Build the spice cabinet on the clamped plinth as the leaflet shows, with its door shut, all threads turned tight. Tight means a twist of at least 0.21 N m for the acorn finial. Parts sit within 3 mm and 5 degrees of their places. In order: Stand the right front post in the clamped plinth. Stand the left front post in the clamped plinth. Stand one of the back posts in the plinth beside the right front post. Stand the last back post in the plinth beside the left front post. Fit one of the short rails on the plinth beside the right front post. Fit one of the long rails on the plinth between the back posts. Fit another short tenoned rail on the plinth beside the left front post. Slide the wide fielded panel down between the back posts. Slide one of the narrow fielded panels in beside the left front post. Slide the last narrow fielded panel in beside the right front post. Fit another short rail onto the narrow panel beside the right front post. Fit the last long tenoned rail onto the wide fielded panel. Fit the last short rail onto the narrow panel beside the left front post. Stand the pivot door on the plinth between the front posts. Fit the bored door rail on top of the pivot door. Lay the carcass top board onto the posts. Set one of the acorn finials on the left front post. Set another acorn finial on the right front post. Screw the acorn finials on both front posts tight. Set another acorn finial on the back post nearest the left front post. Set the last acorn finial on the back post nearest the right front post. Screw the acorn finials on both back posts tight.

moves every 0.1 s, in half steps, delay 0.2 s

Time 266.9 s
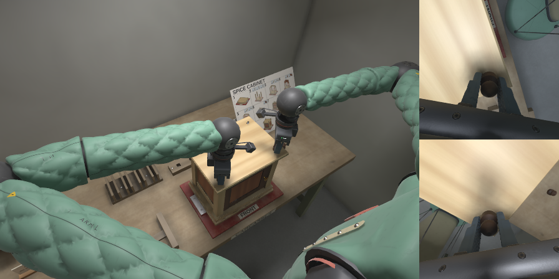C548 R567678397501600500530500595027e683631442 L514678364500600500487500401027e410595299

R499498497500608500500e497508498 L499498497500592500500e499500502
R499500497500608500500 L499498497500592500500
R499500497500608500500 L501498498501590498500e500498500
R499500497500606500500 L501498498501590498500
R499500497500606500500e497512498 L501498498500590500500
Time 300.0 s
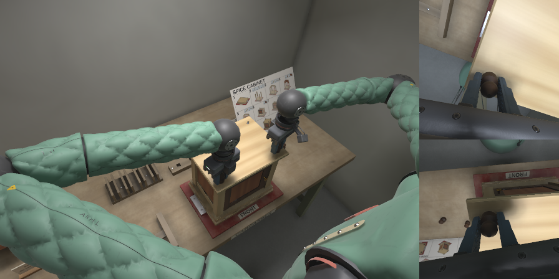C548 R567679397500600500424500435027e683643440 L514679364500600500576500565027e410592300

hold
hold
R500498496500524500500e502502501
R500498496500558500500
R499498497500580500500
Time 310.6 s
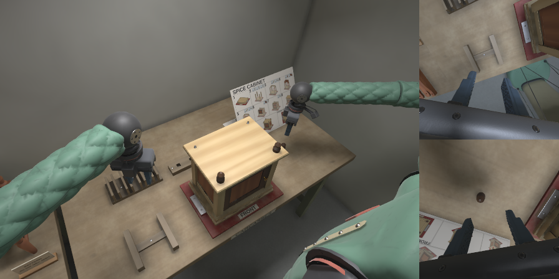C548 R599718457500600499468499405056e718639422 L453662350500600500600500496044e402593235

R508544510502484501500
R502508501
hold
hold
hold
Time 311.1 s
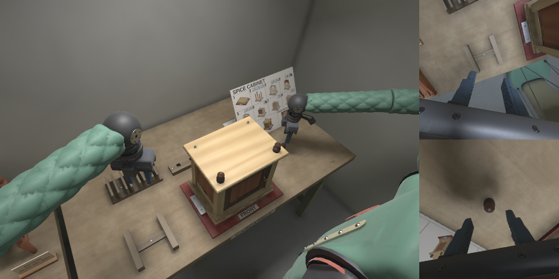C548 R601732460500600499486499401056e717643421 L453662350500600500600500496044e402593235

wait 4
R501496498
hold
R500496500 L501498498
hold
hold
R501530498
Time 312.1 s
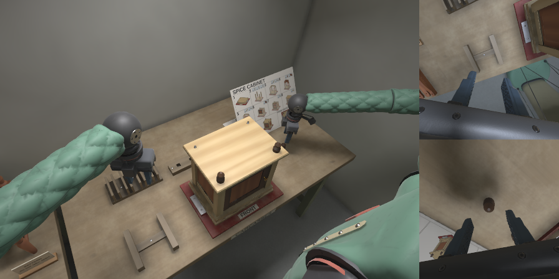C548 R601731460500600500486500401056e717643421 L453662350500600500600500496044e402593235

R502564497
R502576497
R503568499
R501552498
R499538497
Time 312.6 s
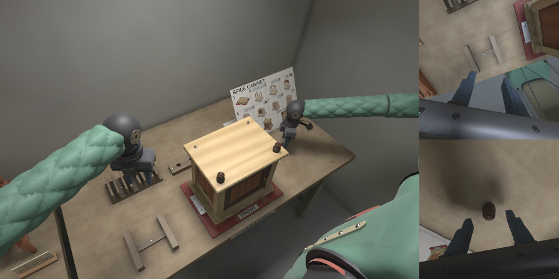C548 R601744461500600499486499401056e714649421 L453662350500600500600500496044e402593235

R501518498
hold
R501496498
R501496498501500498460
R501496498501500498460
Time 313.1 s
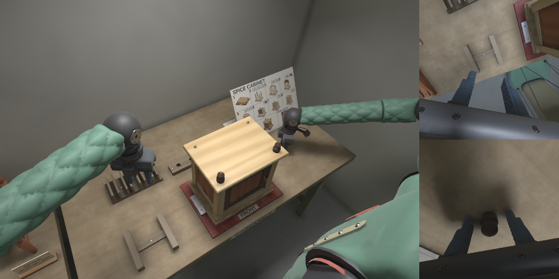C548 R602751460500600500486499401056e713651421 L453662350500600500600500496044e402593235

R498496499500500500460
R501498498500500500460
R501498498500500500469
hold
hold
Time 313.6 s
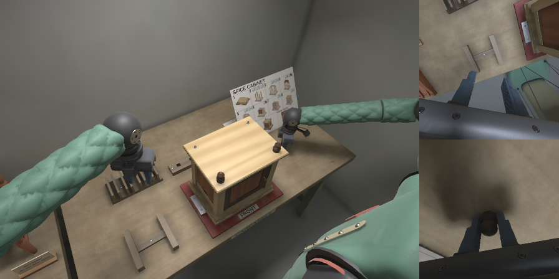C548 R601751460500600500486500401027e713651421 L453662350500600500600500496044e402593235

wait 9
R494454494500492500500
R484412488500480500500
R468394480500466500500e491470518
R456400473500452500500e478476524
R449402469500444500500e471484524
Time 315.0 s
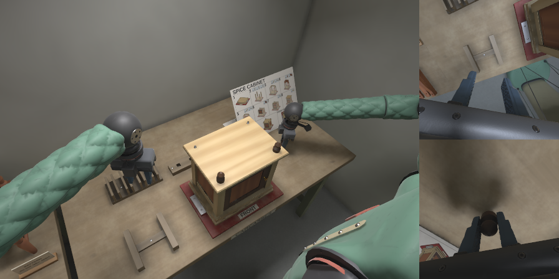C548 R599740459500600500496500400027e714648422 L453662351500600500600500496044e402593235

R449404469500444500500e468484525
R449404469500446500500
R452406471498446499500
R451404470498444499500
R449402469500444500500
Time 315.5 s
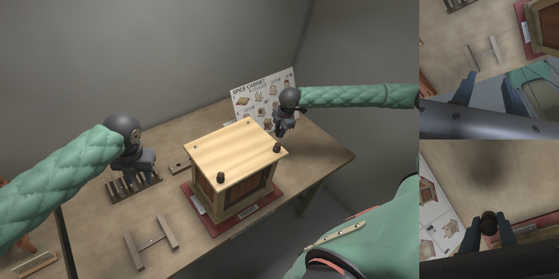C548 R584712451500600500549500413027e708641428 L453662350500600500600500496044e402593235

R451404470500446500500
R451404470500446500500e447478533
R449408469500444500500e444476534
R444410465500442500500
R437416461500440500500
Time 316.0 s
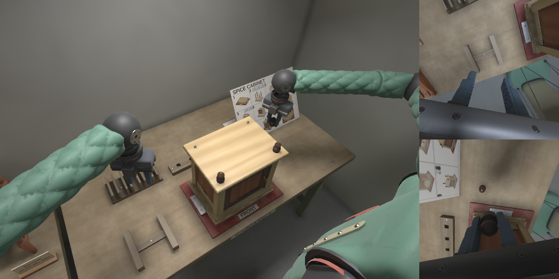C548 R570687443500600500586500449027e696635436 L453662350500600500600500496044e402593235

R430424457499438502500
R423434453499438502500
R420446451500440500500
R412458448500438500500e387490531
R409470446500438500500e383494526
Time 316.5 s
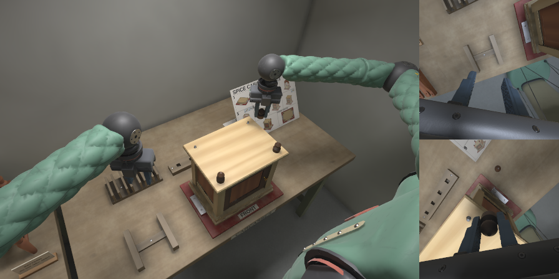C548 R551668431500600500600500504027e675631445 L452662350500600500600500496044e402593235

R409482446500442500500e389502521
R408490443500444500500e383504515
R408494443499446502500e386500510
R408496443499446502500e383504503
R408498443500444500500e385506500
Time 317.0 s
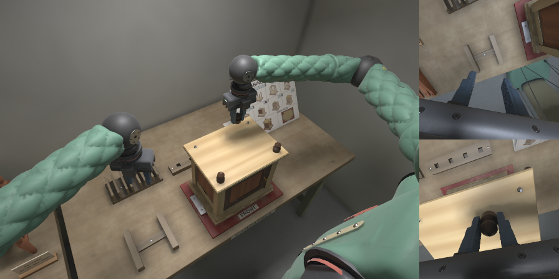C548 R525664417501600500583499555027e645629450 L452662350500600500600500496044e402593235

R408498443502444501500
R409498446501446503500
R413502447499448502500
R432530458499456502500
R460554473499468502500
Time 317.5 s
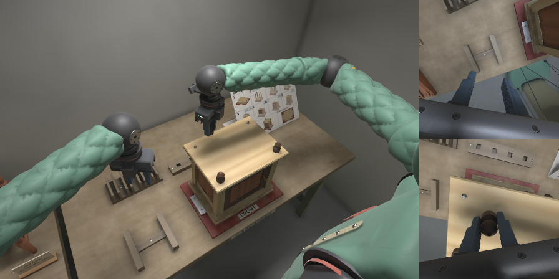C548 R500665402501600500545499589027e615629448 L452662350500600500600500496044e402593235

R484542488499482502500
R499512497
hold
hold
hold
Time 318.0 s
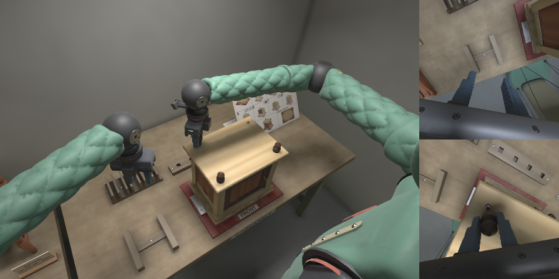C548 R494673399500600500531500595027e610633446 L452662350500600500600500496044e402592236

R501498498
hold
hold
hold
hold
